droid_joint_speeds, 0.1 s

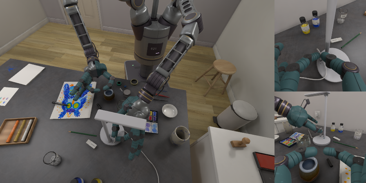R joints 73 49 24 116 108 55 -100, 706 -501 114, 97 22 -14, 22 -98 0, 17, tips 0 -24 208, 37 161 210, 0 21 210, -37 164 207. L joints -10 90 37 45 -53 18 75, 983 -426 75, 49 -62 -61, -81 -58 -6, 0, tips 0 16 233, 37 -132 228, 0 -13 235, -37 -131 229. Torso joints 20. Camera 1228 -408 756, -60 15 -78, 17 98 6

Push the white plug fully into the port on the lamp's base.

[0.00, 0.00, 0.00, 0.00, 0.00, 0.00, 0.00, 0.92, 0.000, 0.000, 0.000, 0.000, 0.000, 0.000, 0.000, 0.000, 0.000, 0.000, 0.000, 0.000, -0.01, 0.00, 0.00, -0.02, 0.00, 0.01, 0.00, 1.00, 0.000, 0.000, 0.000, 0.000, 0.000, 0.000, 0.000, 0.000, 0.000, 0.000, 0.000, 0.000, 0.000]
